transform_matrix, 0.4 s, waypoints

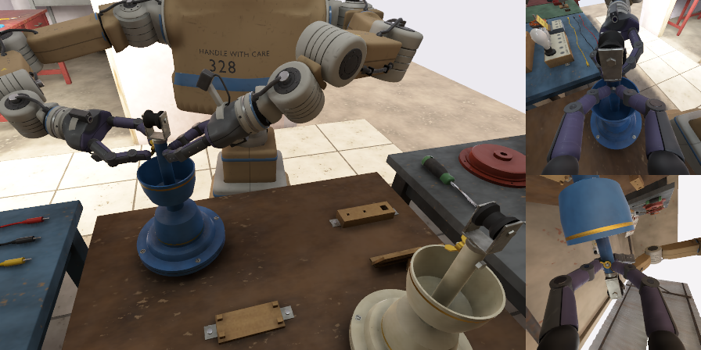R 428 -174 985, 23 96 -14, -93 26 26, 13, tips 0 -25 146, 0 4 145. L 448 -128 986, -17 -86 -49, -98 19 -1, 5, tips 0 11 146, 0 -11 146. Base. Camera 889 9 1263, -79 3 -61, 4 100 1
right matrix: -0.290 -0.928 0.232 0.428 -0.066 0.261 0.963 -0.174 -0.955 0.264 -0.137 0.985; gripper: 0.013; thumb: 0.000 -0.025 0.146; index: 0.000 0.004 0.145
left matrix: -0.099 -0.981 -0.166 0.448 -0.476 0.194 -0.858 -0.128 0.874 -0.006 -0.486 0.986; gripper: 0.005; thumb: 0.000 0.011 0.146; index: 0.000 -0.011 0.146
base: 0.000 0.000 0.000

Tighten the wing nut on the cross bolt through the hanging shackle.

right matrix: -0.926 -0.298 0.232 0.434 0.176 0.203 0.963 -0.175 -0.334 0.933 -0.135 0.992; gripper: 0.012; thumb: 0.000 -0.024 0.145; index: 0.000 0.004 0.144
left matrix: -0.099 -0.981 -0.166 0.448 -0.476 0.193 -0.858 -0.129 0.874 -0.006 -0.486 0.986; gripper: 0.000; thumb: 0.000 0.001 0.142; index: 0.000 0.004 0.140
